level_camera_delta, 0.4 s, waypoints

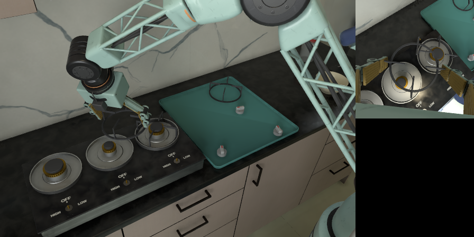R -197 687 806, 11 92 38, 96 -1 -26, 160. Camera 1737, 0 65 76, 100 1 0

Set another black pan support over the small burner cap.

R447541448500499501491
